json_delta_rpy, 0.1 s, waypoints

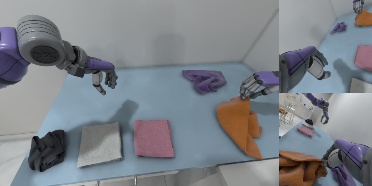R 452 -456 926, 10 27 -96, 35 89 29, 0, tips 15 37 126, 21 51 126, 6 48 126, -13 47 122. L 492 75 982, 0 0 -100, -77 64 0, 24, tips 15 -28 125, 21 -66 126, 4 -67 125, -13 -67 121. Base. Head -6 46. Camera 179 -8 1271, 69 -7 -72, -10 -100 0

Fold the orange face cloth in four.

{"right": {"position": {"x": 13.0, "y": 29.4, "z": 29.7}, "rotation": {"roll": -5.9, "pitch": 2.1, "yaw": -2.8}, "thumb": {"thumb_x": 4.4, "thumb_y": 37.6, "thumb_z": -18.6}, "index": {"index_x": -2.4, "index_y": -21.8, "index_z": -10.0}, "middle": {"middle_x": -0.7, "middle_y": -11.0, "middle_z": -6.1}, "ring": {"ring_x": 0.0, "ring_y": -0.1, "ring_z": 0.0}}, "left": {"position": {"x": -0.8, "y": -0.6, "z": 0.2}, "rotation": {"roll": 0.0, "pitch": -0.1, "yaw": -0.7}, "grip": 0.24, "thumb": {"thumb_x": 0.1, "thumb_y": -0.5, "thumb_z": 0.1}, "index": {"index_x": 0.0, "index_y": 0.4, "index_z": 0.0}, "middle": {"middle_x": 0.0, "middle_y": 0.6, "middle_z": -0.1}}, "base": {"forward": -0.5, "left": 0.0, "turn_left": 0.0}, "head": {"pan": -0.1, "tilt": 0.0}}
